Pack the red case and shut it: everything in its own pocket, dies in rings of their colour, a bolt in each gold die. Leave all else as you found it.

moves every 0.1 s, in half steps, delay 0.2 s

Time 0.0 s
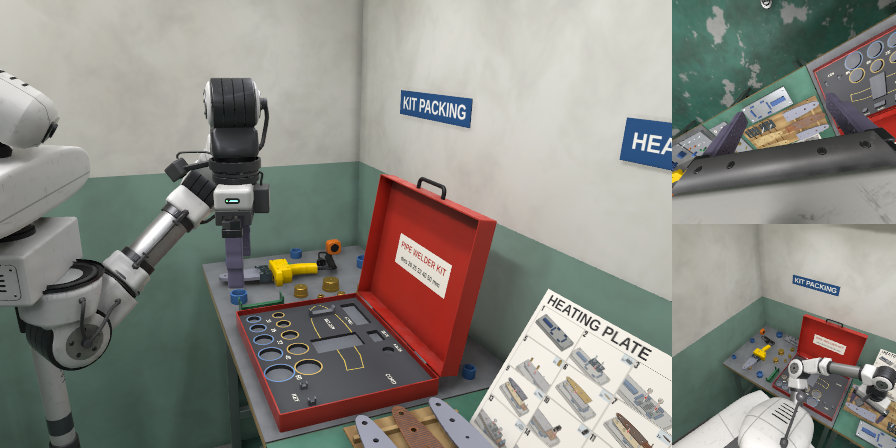C518 R469577424499600500492500600110e442562498

hold
R500494500
R500480500e500482500
R500464500e500464500
R500452500e500452500
R500450500e500452498
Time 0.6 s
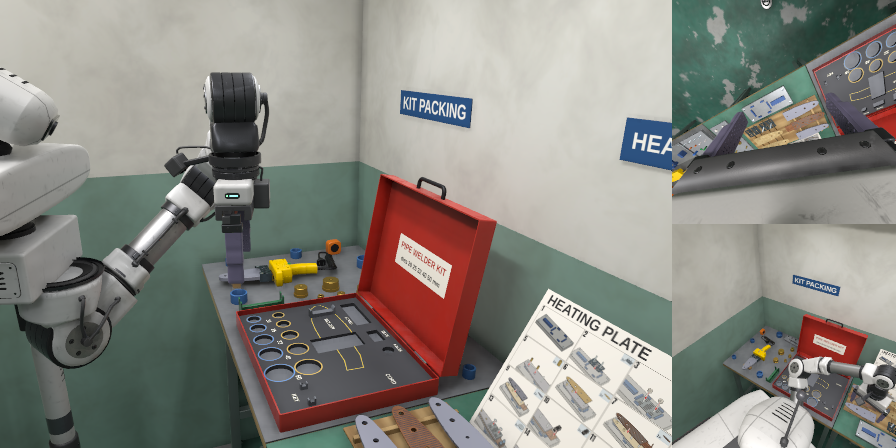C518 R469574424499600500492500600110e442561497

R500454500e500454500
R500466500e500460504
R500484500
R500496500
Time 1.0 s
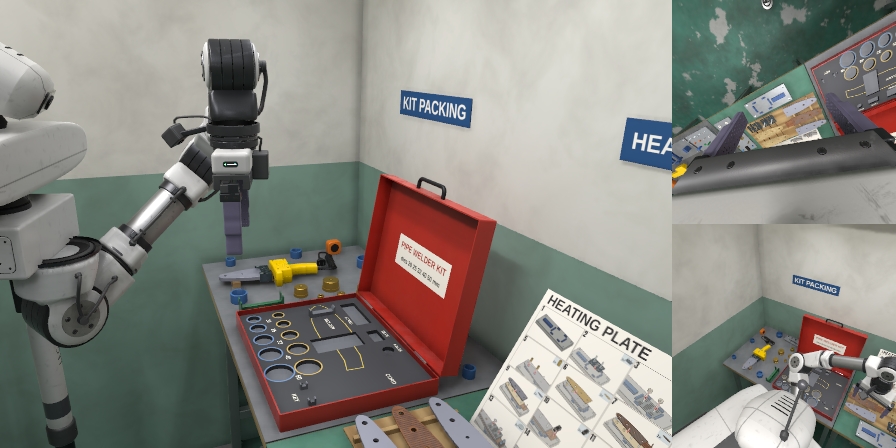C518 R469564424499600500492500600110e442551497

hold
hold
hold
hold
B501502502
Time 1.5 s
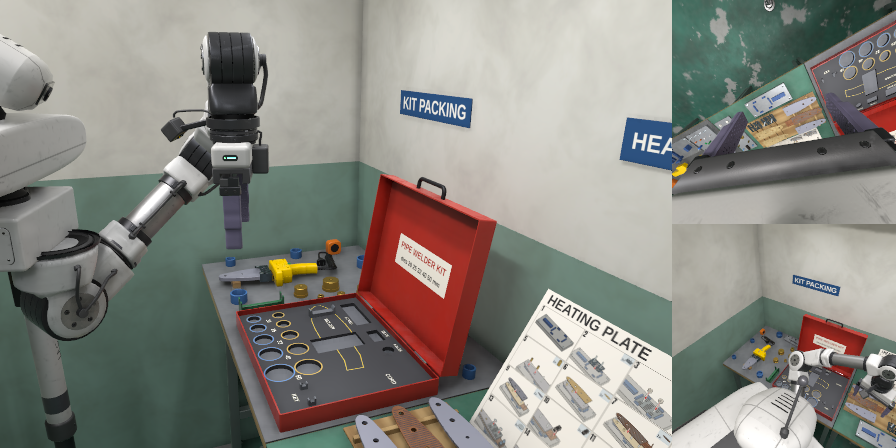C518 R469563424499600500492500600110e442548498

B503507506
B506513512
B509519517
B512524522
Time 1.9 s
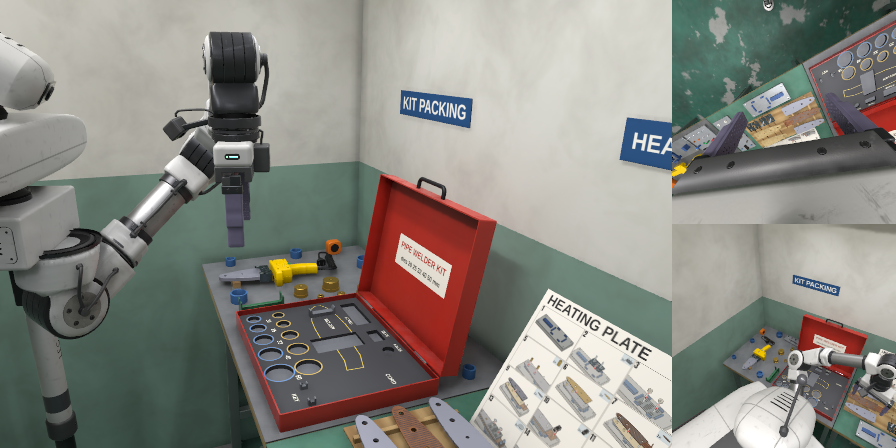C518 R469563426499600500491500600110e442548499

B514529526
B516533530
B517537534
B519540537
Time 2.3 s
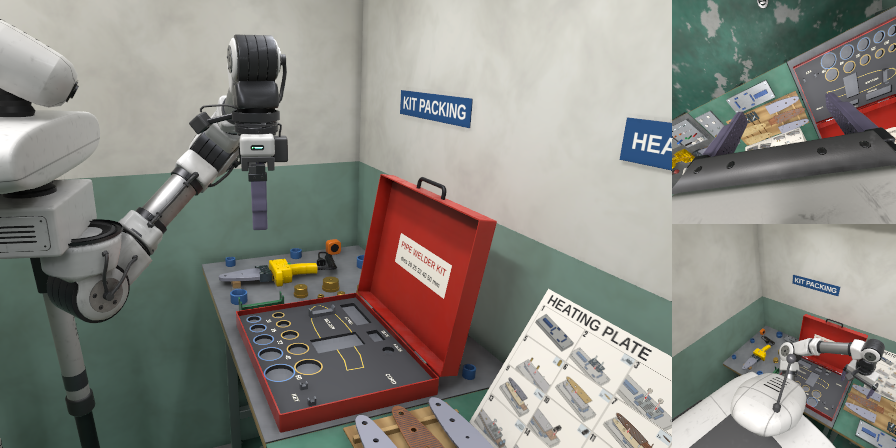C518 R474563447499600500484500599110e442548516

B520543539
B520544540
B520545540
B521545541
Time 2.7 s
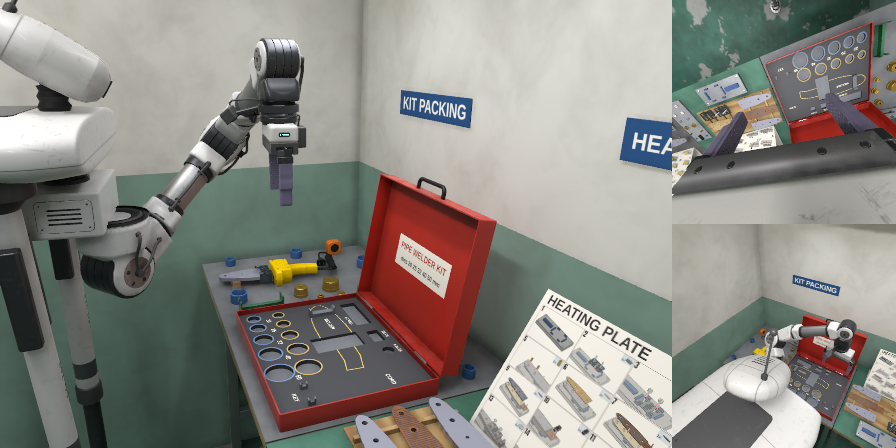C518 R479563480499600500474500596110e440548544

B521545540
B520543539
B518541537
B517538535
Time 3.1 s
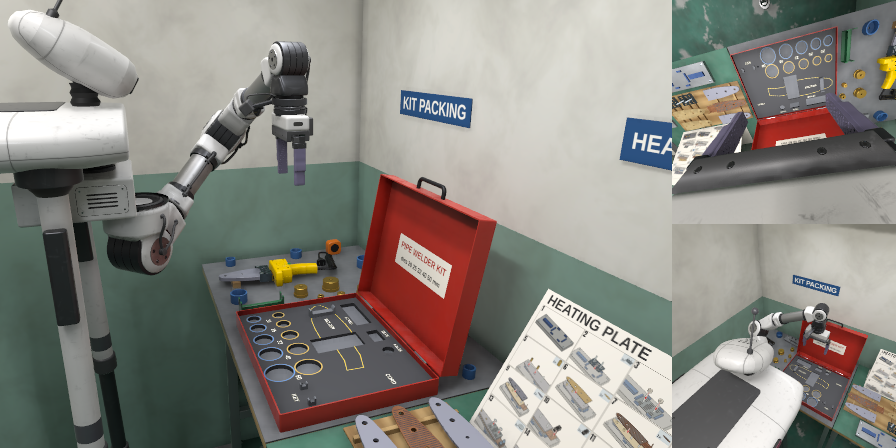C518 R480563517499600500463500593110e433548576

B516535532
B515531528
B513526524
B510520519
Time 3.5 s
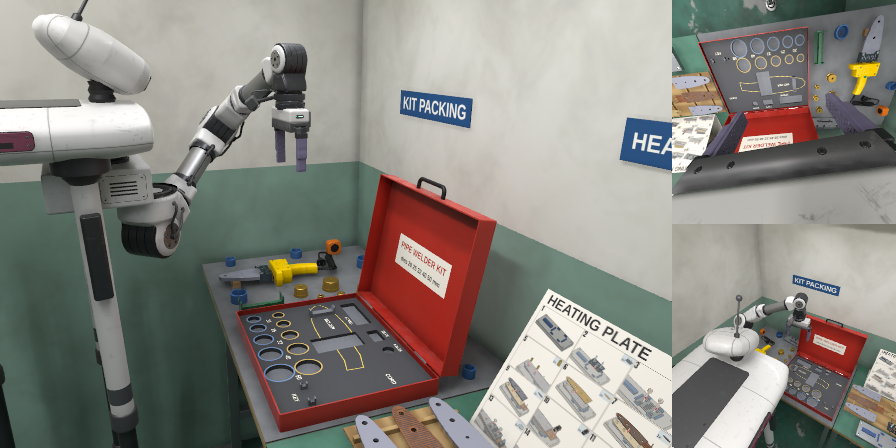C518 R477563547499600500454500589110e424548602

B507515514
B504510509
hold
hold
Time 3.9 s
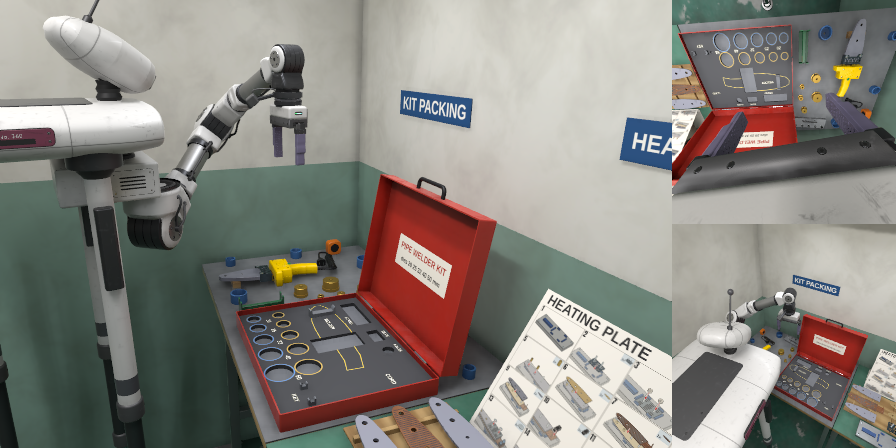C518 R474563563499600500449500586110e418548617

hold
hold
hold
R504526508498500502460
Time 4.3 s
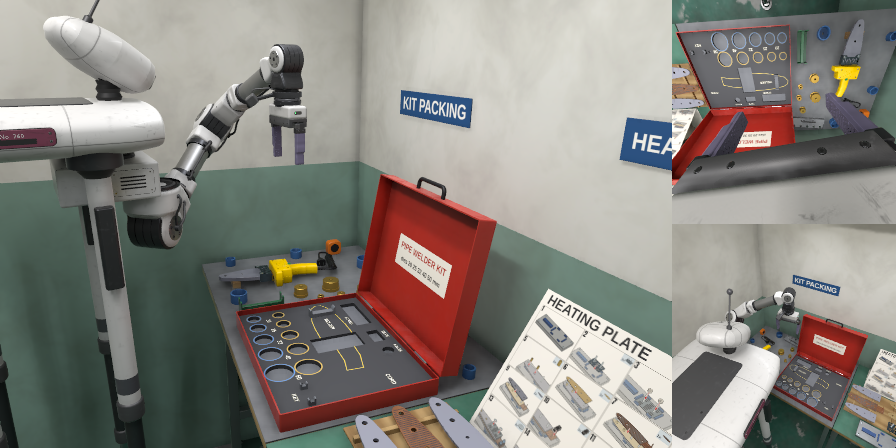C518 R474563563499600500449500586110e417548618

R511556515498500504460
R518584527496502506460
R520596531496502506500e500554534
R520602531496500506460e498558534
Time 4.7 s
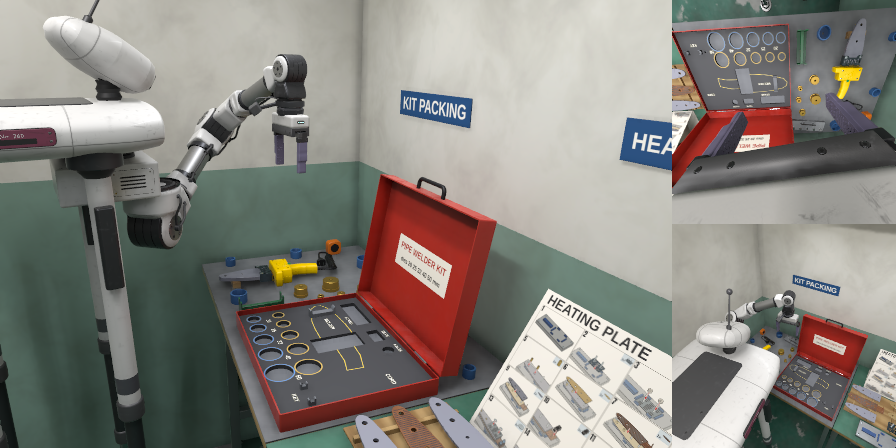C518 R475571565497600499449500586106e418551620

R520602531496500506460e498556530
R520604531496502506464
R520604533496502506500e496556526
R520604531496502506500e487532517
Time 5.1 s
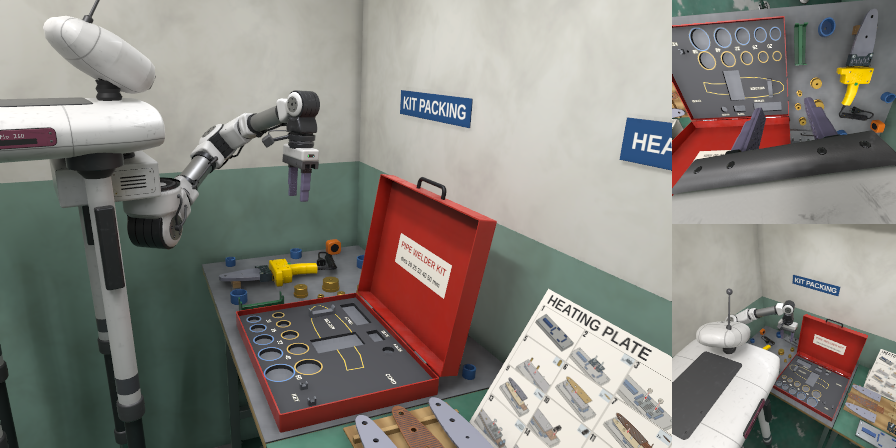C518 R479592572492600496450500586048e418563627

R520602533496500506500e489526513
R520602533496500504500e497540514
R520602533496502504500
R520602533496502506500
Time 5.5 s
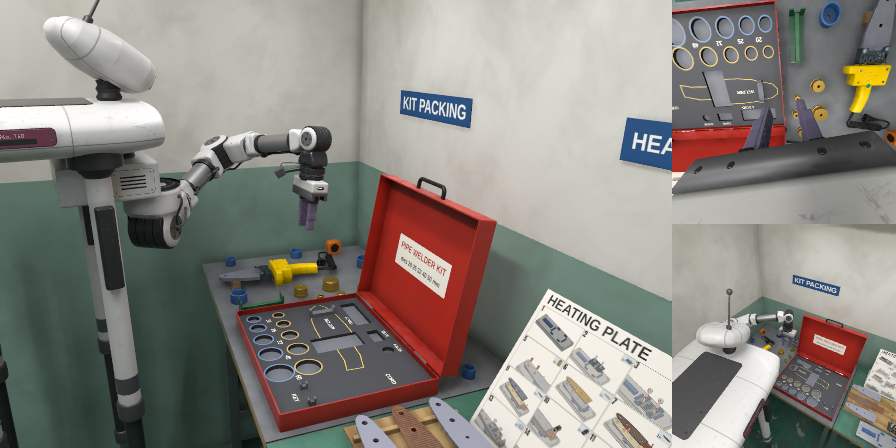C518 R484614578487599493450500587034e417571631

R520602531496502506500
R520604531496502506500
R520602533496500506500
R520600531498500506500
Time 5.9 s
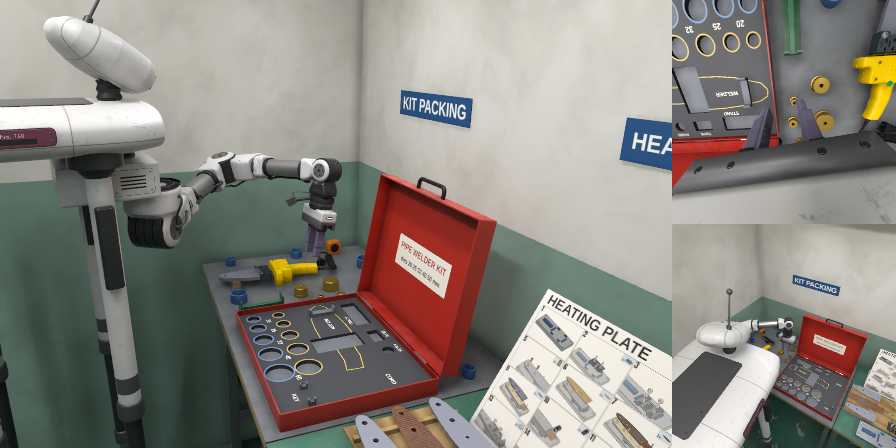C518 R488635584483598490452500588034e419583634

R518596527498500504500
R511578521498502504500
R507556516
R504530508
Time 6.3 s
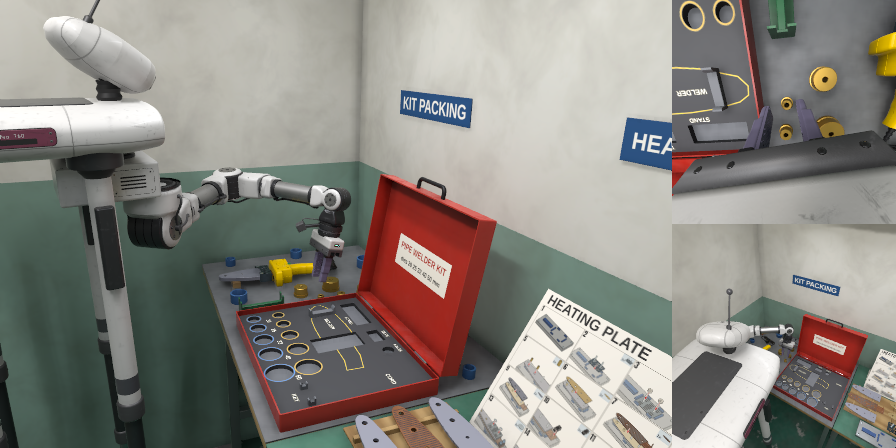C518 R492656590478597488452500588034e422595635

R500510502500500500500
R500500500
hold
hold
hold
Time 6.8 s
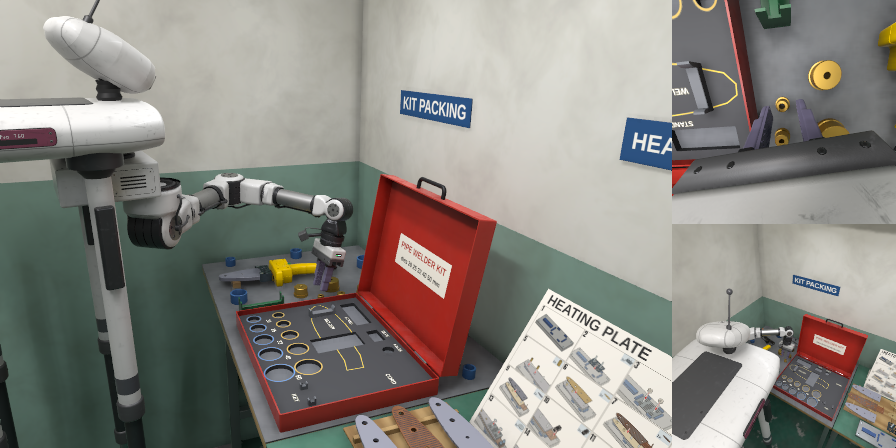C518 R492661591477597488453500588034e423599635

R500506494
R501510490
R501514492
R500514498
R500514500
R500516500
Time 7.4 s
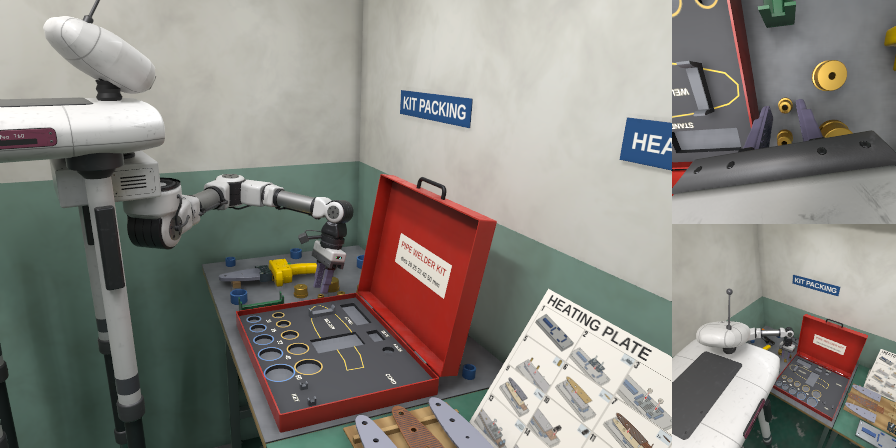C518 R493663590477597488453500588034e423600634

R500522500
R500526500
R500518500
hold
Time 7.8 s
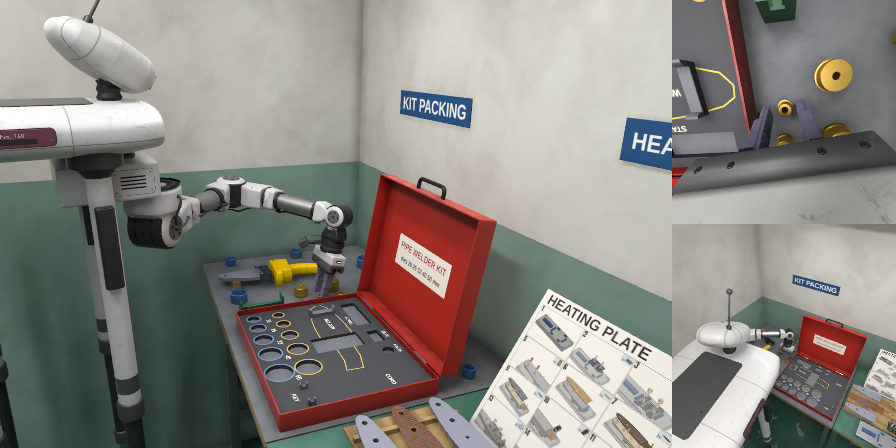C518 R492667590477597488453500588034e424602634

hold
hold
R500500500500500500466
hold
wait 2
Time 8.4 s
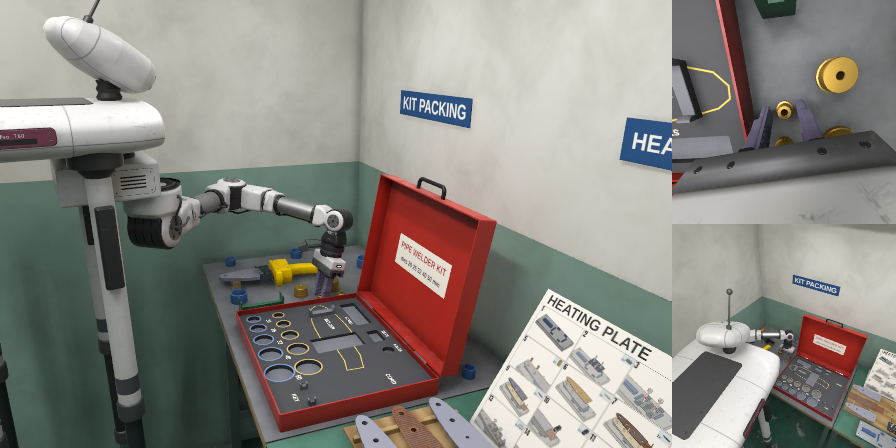C518 R492669590477597488453500588034e424603634

hold
hold
R500496500
R500488500
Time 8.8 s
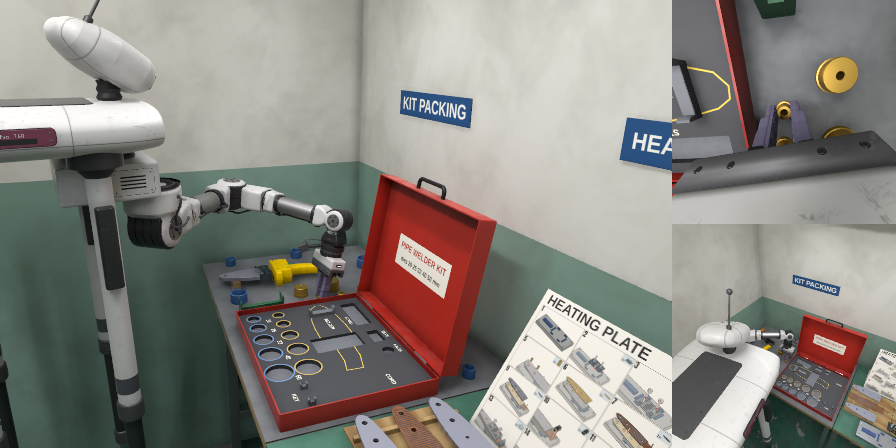C518 R492669590477597488453500588019e424603634

R498474496
R494456492
R483446479
R468446462
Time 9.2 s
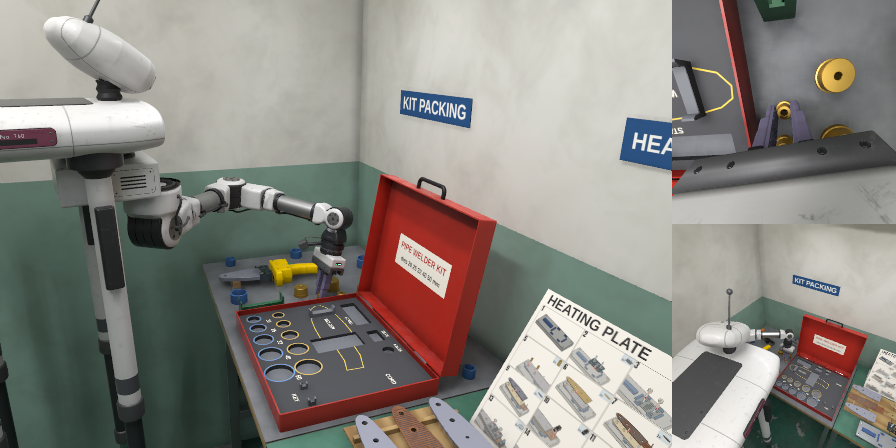C518 R492666590477597488453500588019e423601634

R454456445
R444470433
R437484426498500500500
R435494422
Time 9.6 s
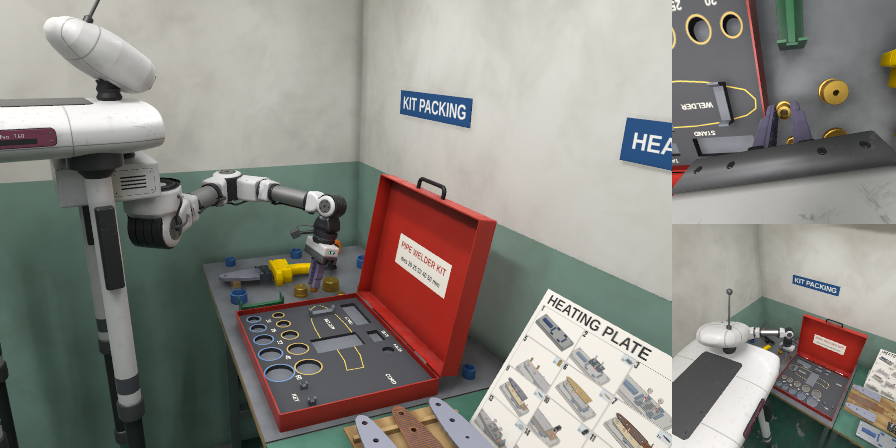C518 R486656583478597488453500588019e421596635

R437502424
R441510430
R454518443
R470526462
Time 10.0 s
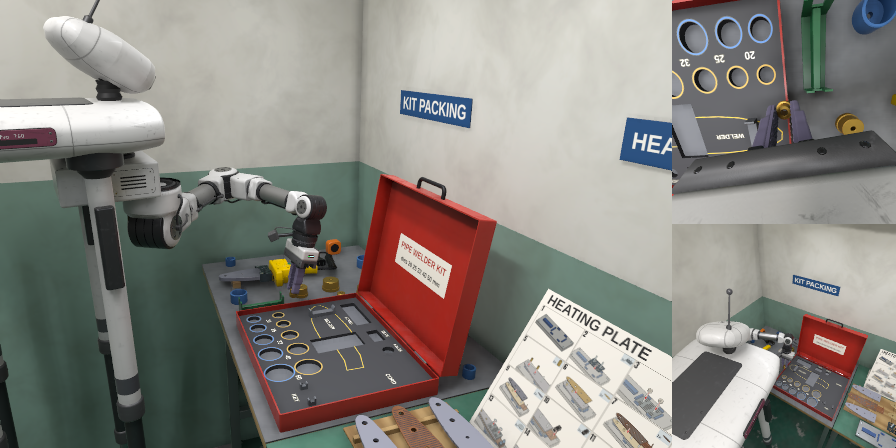C518 R473654568478597488453500588019e419595636

R485524479
R494512492
hold
hold
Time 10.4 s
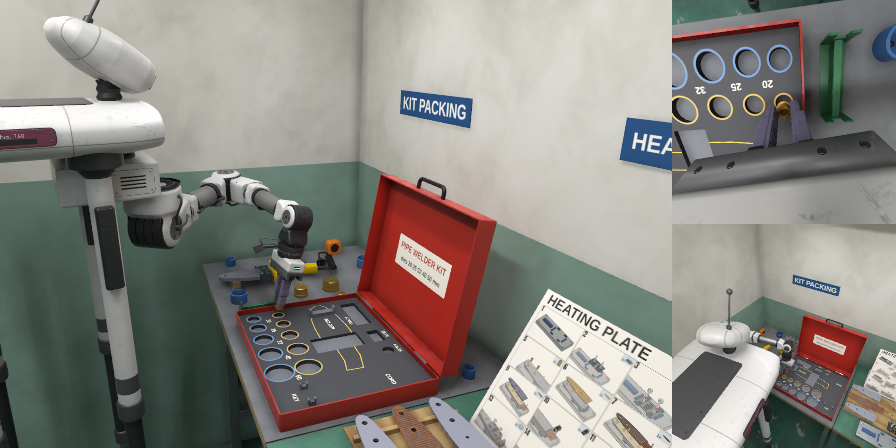C518 R466658559478597488453500588019e420597635

hold
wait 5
R498506498
R498510496
R498512496
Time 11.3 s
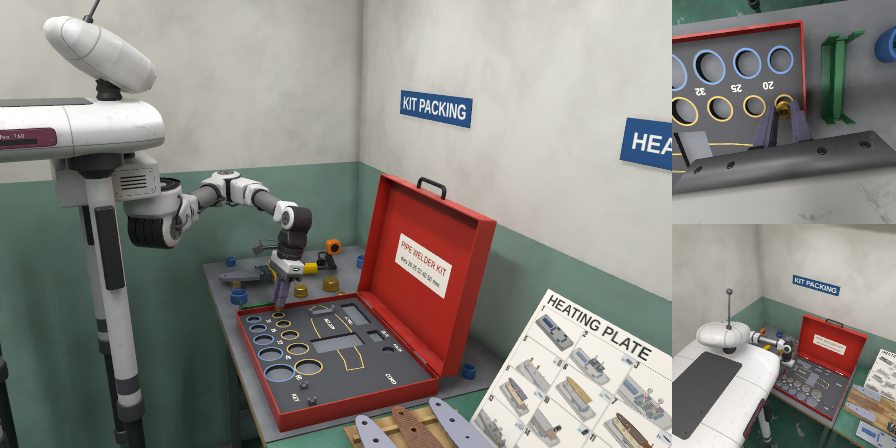C518 R465658559478597488453500588019e420597635

R498512498
R498516500
R500518500
R500520500
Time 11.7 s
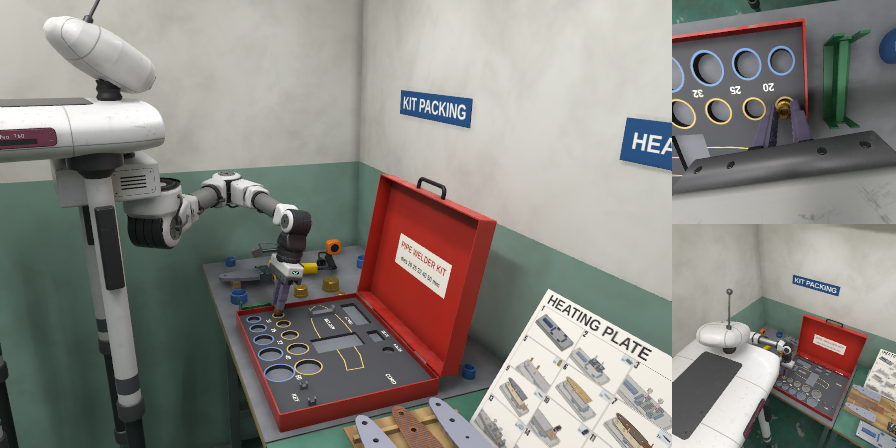C518 R465661558478597488453500588019e421598635

R500518500
R500512500
hold
hold
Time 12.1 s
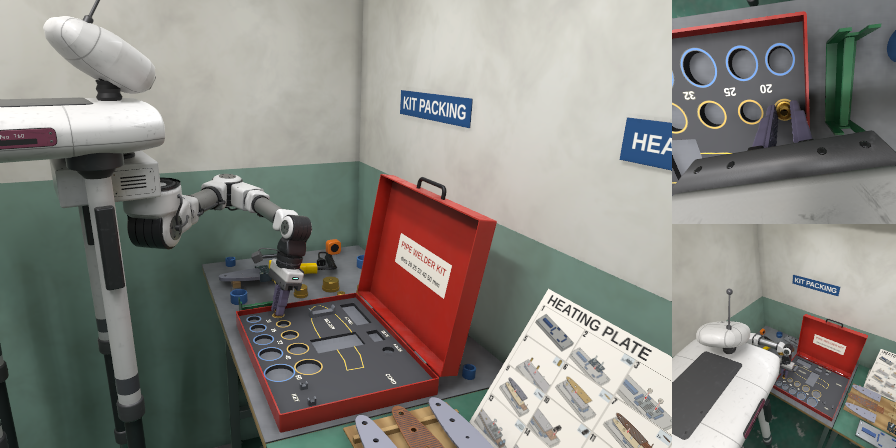C518 R465665558477597488453500588019e421600635

R502504500500500500510
R500504500500500500507
hold
hold
R502488500
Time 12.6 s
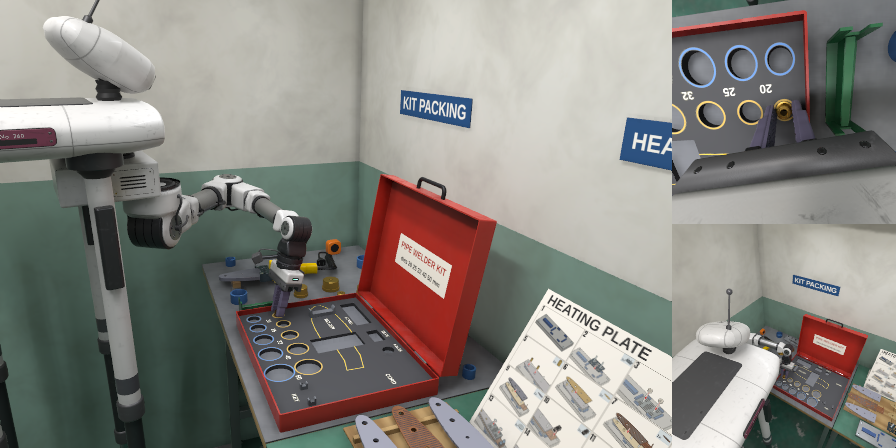C518 R465665558477597488453500588029e421600635

R500464500
R500460500
R500478500
hold
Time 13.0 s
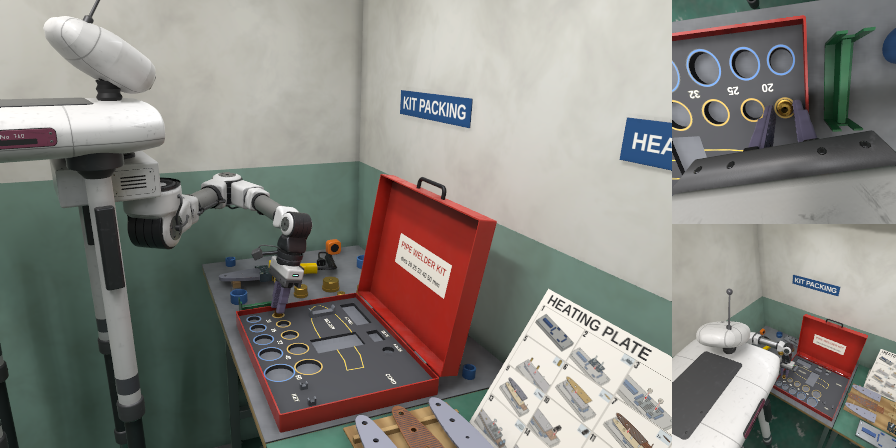C518 R465661558478597488453500588026e421599635

hold
hold
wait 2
R509484515500500500538
R520472535
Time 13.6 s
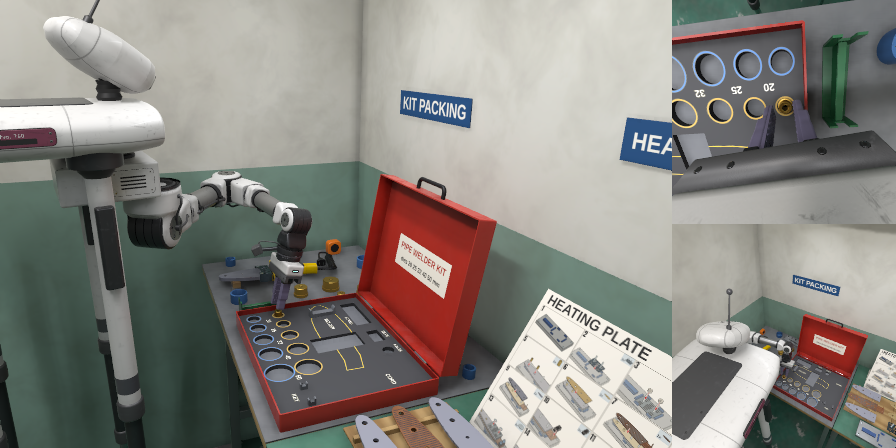C518 R465659558477597488453500588026e421597635

R536474560
R545488581
R554498593
R556502597
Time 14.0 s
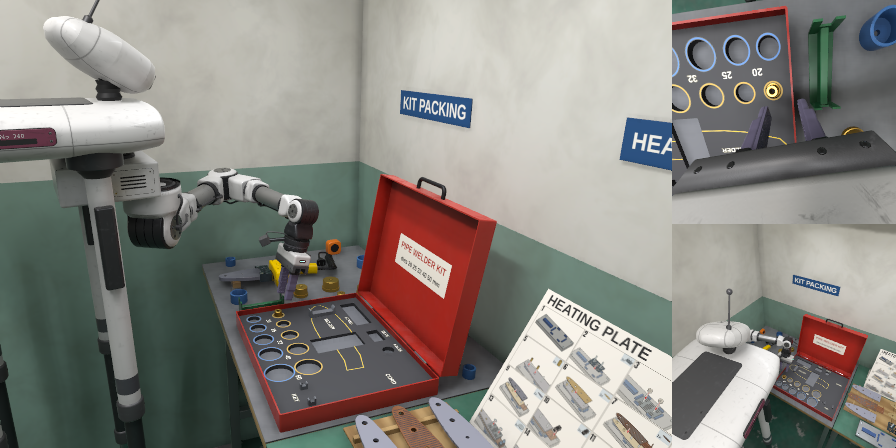C518 R470655567477597488453500588046e418595636

R556504597
R556504597
R556504597
R556504597
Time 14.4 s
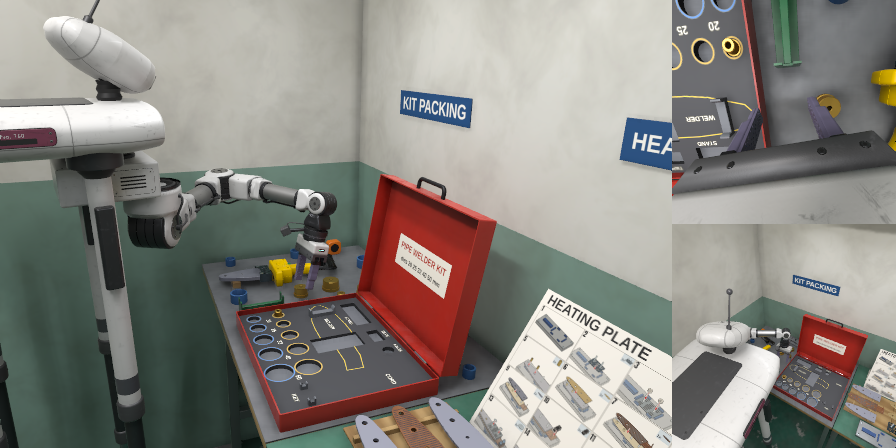C518 R482655587477596487453501588064e415596637

R556506593
R554508589
R542514569
R529518548
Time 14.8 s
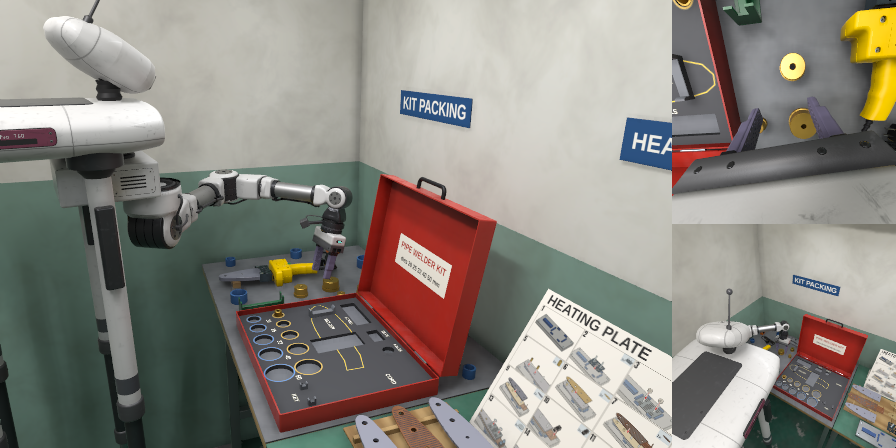C518 R494656606477596487453501588064e419597636

R515514523
hold
hold
hold
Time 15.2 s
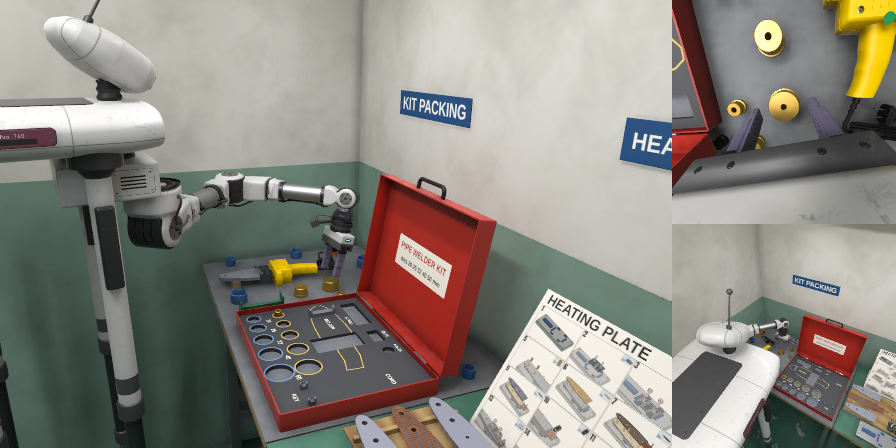C518 R499659615477596487453501588064e423598635

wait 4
R500500498
hold
hold
hold
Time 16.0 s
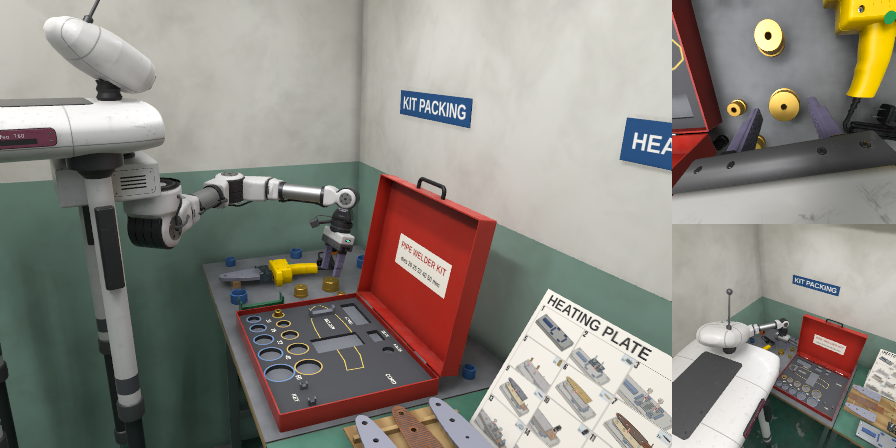C518 R499659614477597487453500588064e423598635

R502508498
R502516494
R502522494
R500522498
R500524500
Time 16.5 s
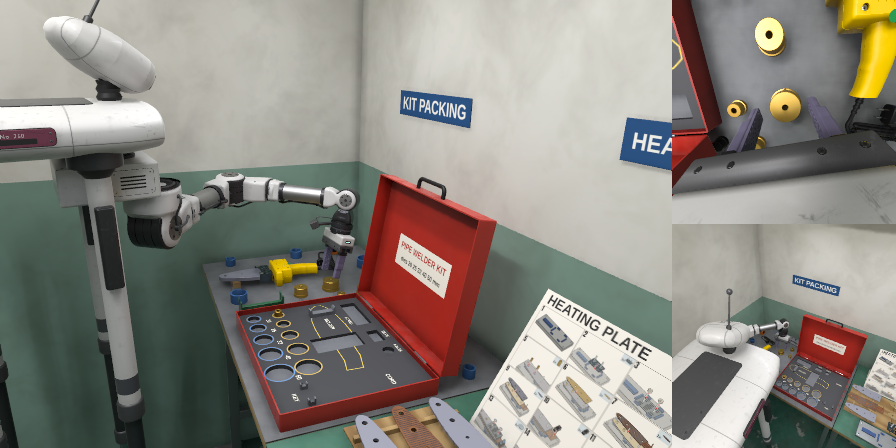C518 R500661614477597487453500588064e423599634

R500524500
R500524500
R500524500
R500516500
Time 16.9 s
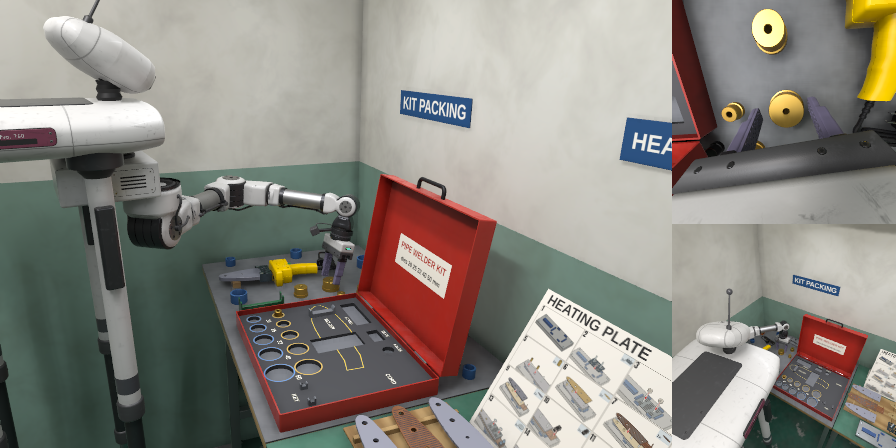C518 R500666613477597487453501588064e424601634

hold
hold
R500500500500500500460
R500500500500500500460
R500500500500500500460
